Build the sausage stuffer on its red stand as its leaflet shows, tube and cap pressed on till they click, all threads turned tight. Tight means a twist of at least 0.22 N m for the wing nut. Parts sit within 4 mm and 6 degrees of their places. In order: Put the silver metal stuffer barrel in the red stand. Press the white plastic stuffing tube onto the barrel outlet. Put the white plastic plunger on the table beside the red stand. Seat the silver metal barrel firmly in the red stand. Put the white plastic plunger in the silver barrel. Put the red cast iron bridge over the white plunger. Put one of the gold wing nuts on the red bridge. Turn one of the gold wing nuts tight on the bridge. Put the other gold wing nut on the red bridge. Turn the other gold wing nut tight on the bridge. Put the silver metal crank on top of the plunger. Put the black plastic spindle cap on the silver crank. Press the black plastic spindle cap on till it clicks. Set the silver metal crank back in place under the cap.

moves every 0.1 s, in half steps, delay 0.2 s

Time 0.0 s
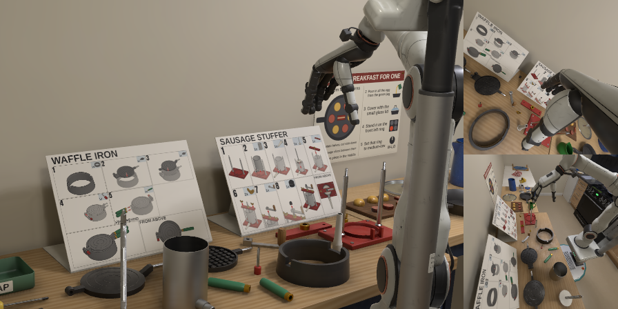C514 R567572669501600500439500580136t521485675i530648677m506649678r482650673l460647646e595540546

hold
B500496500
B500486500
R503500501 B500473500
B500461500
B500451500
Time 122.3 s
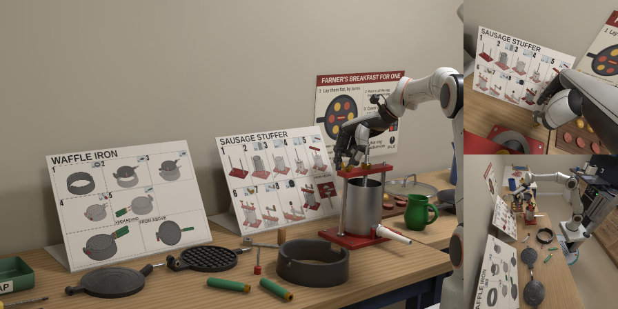C514 R593629747472593477440502580006t521547676i522587679m508562605r486557593l469556585e639555635

R519578517499460515500
R519582512499462515500
R513576506500470513500
R509566501499480509500
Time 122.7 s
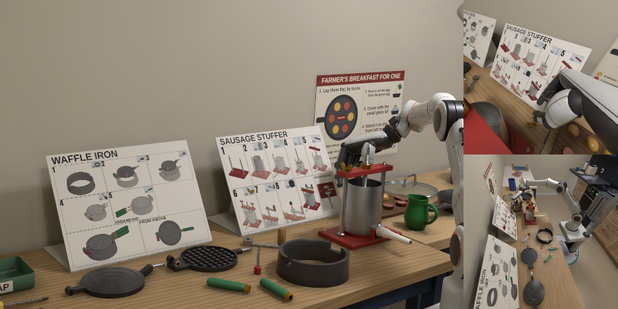C514 R597645752471590467417494556006t521547676i522587679m509562606r486557593l469556585e643575656

R502542499499490504500
R501524497
R499508496
hold
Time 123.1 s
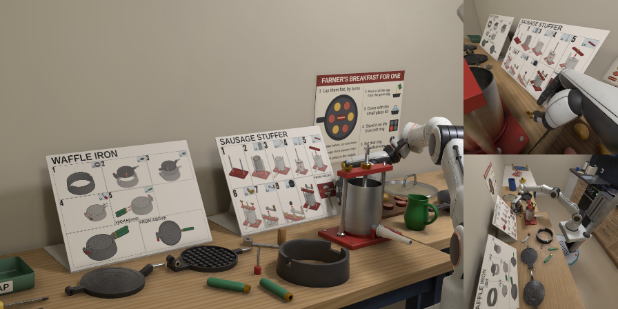C514 R599659753471588462410488541006t521547676i522587679m509562606r486557593l469556585e645590665

R499498498
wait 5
R499496496
hold
R499496496
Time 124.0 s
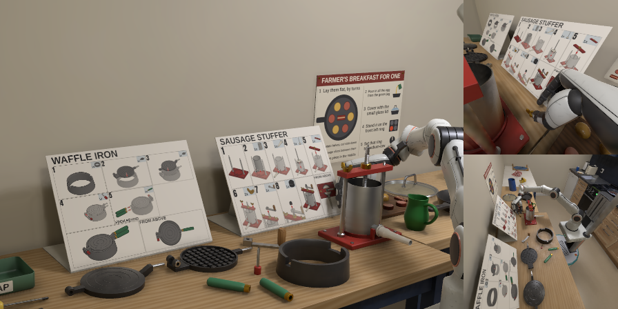C514 R599660753471588462410488541006t521547676i522587679m509562606r486557593l469556585e645591665

hold
hold
R501506497
R501516497
R501526497
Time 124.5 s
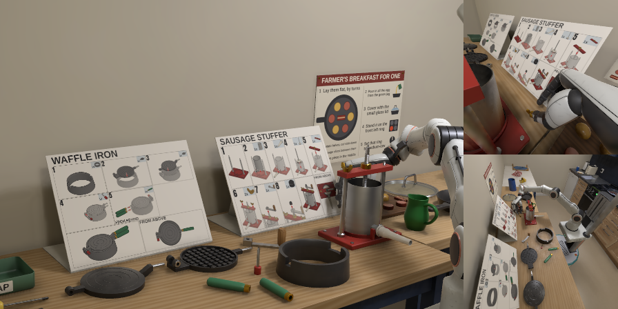C514 R599660753471588462410488541006t521547676i522587679m509562606r486557593l469556585e645590665

R501530497
R501526497
R501516496
hold
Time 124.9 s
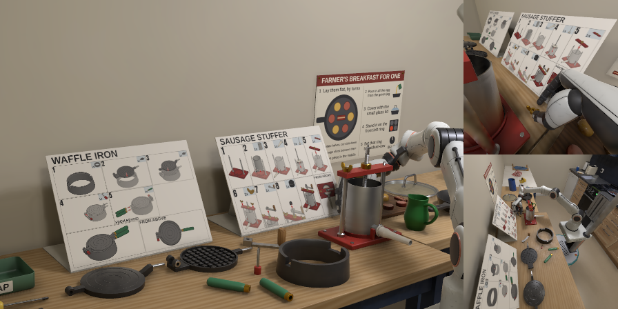C514 R599665753471588462410488541006t521547676i522587679m509562606r486557593l469556585e645592666

R499498498
hold
Rt500502501i500496500
Rt500504501i500494500
Rt500505500i500493500
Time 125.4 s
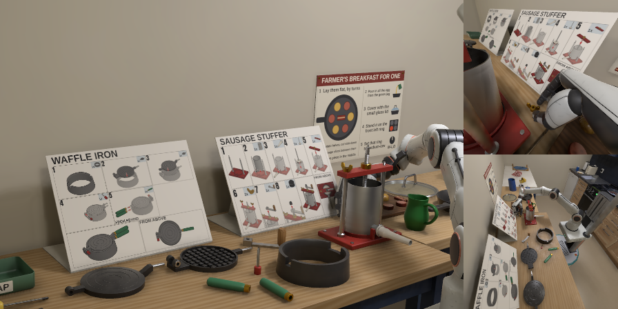C514 R599667752471588462410488541006t521547676i522587679m509562606r486557593l469556585e645592666

Rt500507500i501493500
Rt500506500i501493500
Rt500505500i501494500
Rt500502499
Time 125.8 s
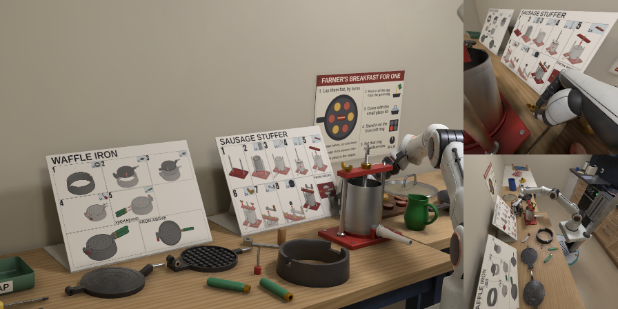C514 R599667752471588462410488541000t522553677i523578679m509562606r486557593l469556585e645592666

Rt500506498i501493498m500500498r500500499l501500499
Rt501510496i502490496m500499495r500500496l501500496
Rt501511496i502489496
Rm500500495r500500496l501501496
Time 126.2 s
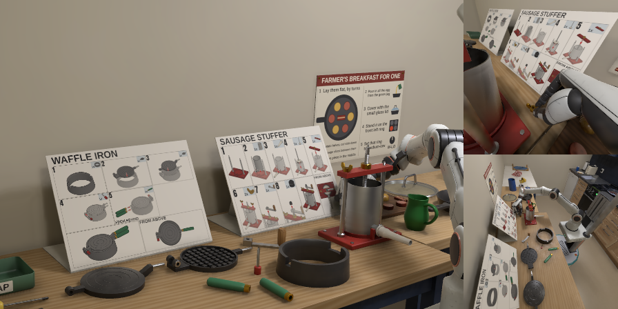C514 R599667752471588462410488541000t521555677i523576679m509562604r486557593l470556584e645592666

R499496498t500506498i500494498m500500495r500500496l501501496
R499486498t500504499i500495499m500500496r500501496
R501472496t501505499m500501496r500501497l500501497
R502442495i501494498r500502498
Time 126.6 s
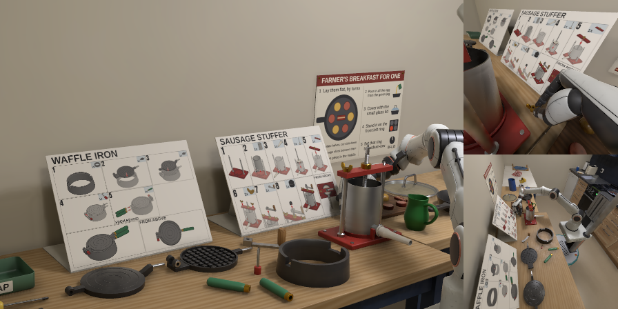C514 R599667753471588462410488541000t521555676i523576679m509561597r486557587l470557578e645592666

R506416492i501495498m500501499
R511400488500498500500i501495498
R515394482t501506498
R522392478t501507498i501493498m500500499r499501499
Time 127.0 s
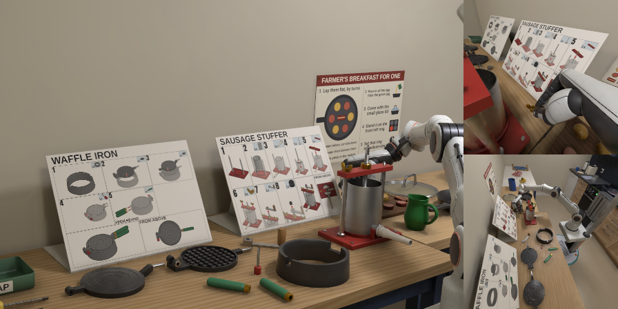C514 R600653752471588463410488541000t521555677i523576679m509562594r486559584l470558576e645588664

R526392472t501508498i501492498m500500498r499501498l500500498
R531394468497498499500i501491497m500501497r499501497l500501497
R532400465t502509497i502490496m500501497r500501497
R537402462t502511496i502490496m500501497r500501497l500501498
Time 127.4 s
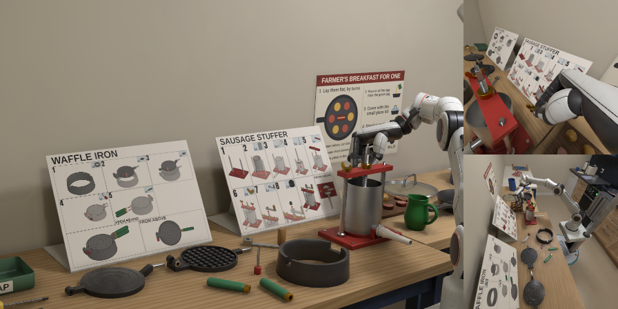C514 R605631747471588463410488541000t521555677i523576679m509563593r486559583l469558575e647579659

R544408455498498501500r500501498
R552418450
R552438450m500500499r500501499
R536484464
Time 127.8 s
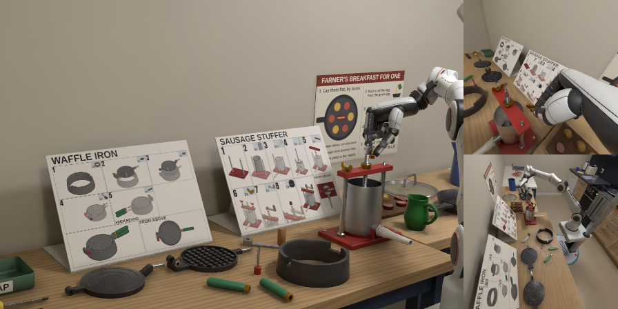C514 R614610739472588463409488540000t522556676i524576678m509564590r486560580l469559573e650571652

R518524479
R506536492
R501520497
R499508498t501508498i501491497
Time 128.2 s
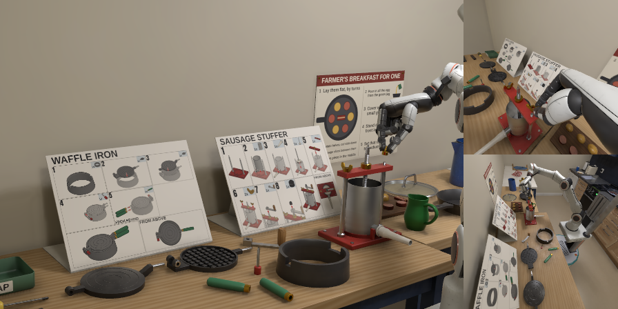C514 R620609733471588462409488540000t522556676i524576678m509564589r486561579l469559572e652565646

Rt501505499i500494498m500500501
Rt501504499i500495499m500499503r500499502l501499502
Rm500499504r500499503l501499503
Rr500499503l501499503
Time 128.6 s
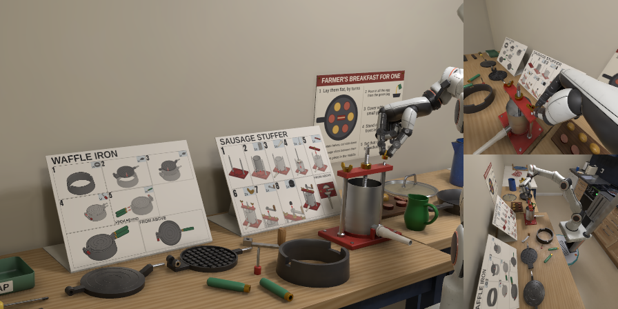C514 R620611733472588461409488540000t521555677i523576678m509564590r486561579l469559572e652565646

Rm500500502r500499502
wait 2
R499500498499500496500
R497504499496500495500
R497508499495500493500
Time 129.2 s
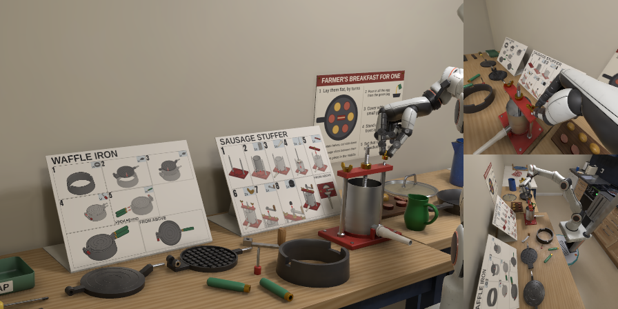C514 R620611733472588461409489540000t521554677i523576679m509563594r486559584l469558576e652565646

R497508499495500493500
R497508497
R499508496
R501504497
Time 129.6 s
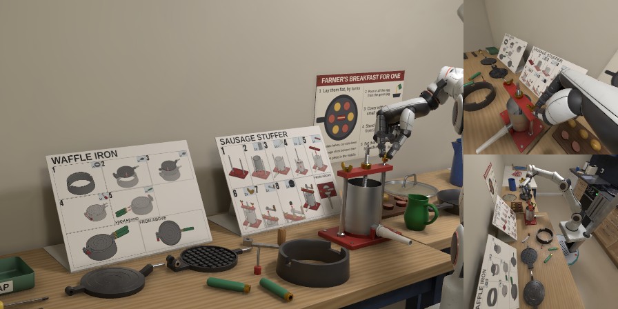C514 R620612733476588458409494540000t521554677i523576679m509563594r486559584l469558576e652567648

R501502497
hold
hold
hold
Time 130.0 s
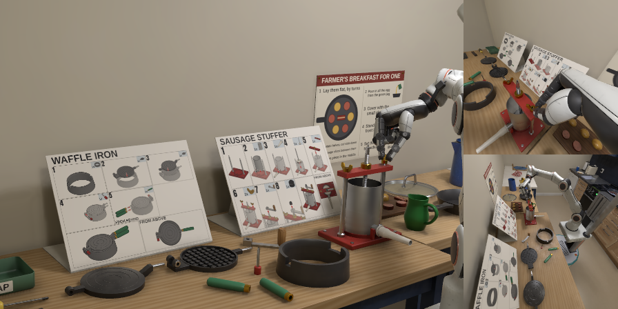C514 R620614733476588458409495540000t522554677i523576679m509563594r486559584l469558576e651567648

Rt501503499i501497499
R501498496t499500500i500501500
Rt500499500
R501498496504500499500t500498500i499501500
R500498494509500495500t501497500i500502500
R501494491514500491500t500497500i500502500
R502494489518500490500t500492500i499511499m500500503r500499503l500499502
R504494488519500489500t500488500i498518499r500501505l500500504
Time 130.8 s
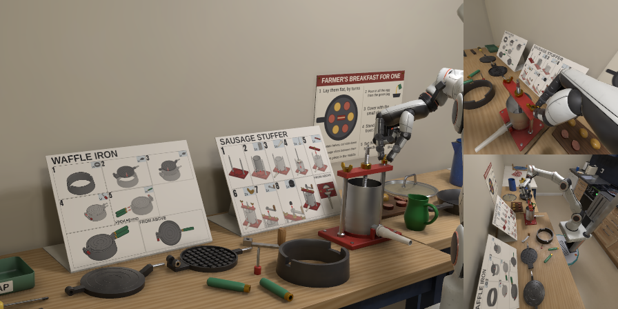C514 R620614733478589461409495540000t521552677i523578679m509563594r486559584l469558576e651565646

R502496489521502488500t500484500i498522499m500500503r500500505l500500504
R502496489521502488500t500487500i499512500m499500503r499501504l500500504
R502496487519500487500t500494500i500503500m499500503r499500503
R502496489519500487500m500500503r500500503l500500502
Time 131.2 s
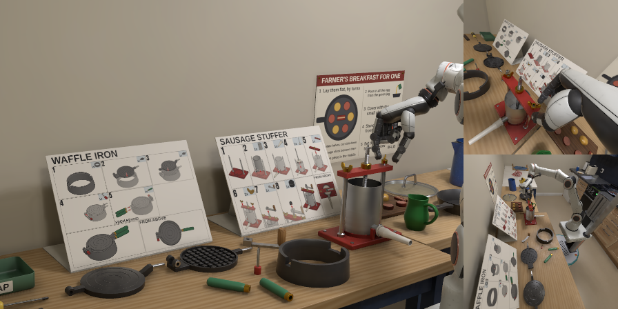C514 R621614732485595473408497540018t521540677i521596678m509563597r486559588l469558579e649557637

R502496489521500488500m500500503r500499502l501499502
R504496488519500489500m500500503
R502496489519502489500m500500503r500499501
R505498490519502489500m500500503r500499501l501499501
